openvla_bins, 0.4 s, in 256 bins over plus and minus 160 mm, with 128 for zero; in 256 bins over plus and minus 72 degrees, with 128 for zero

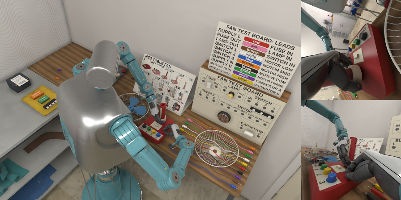R 93 191 1540, -60 12 79, 13 -96 24, 0, tips 15 41 124, 21 50 125, 4 50 124. L 71 116 1595, 56 57 60, -3 -71 71, 64, tips 15 -8 125, 22 -86 126, 4 -86 126. Base. Camera 1281, 2 -70 -71

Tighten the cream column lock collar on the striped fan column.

128 128 128 128 128 128 0 128 128 128 128 129 128 128 128 128 130 129 126 129 88 88 169 128 128 128 128 128 128 128 128 128 128 128 128
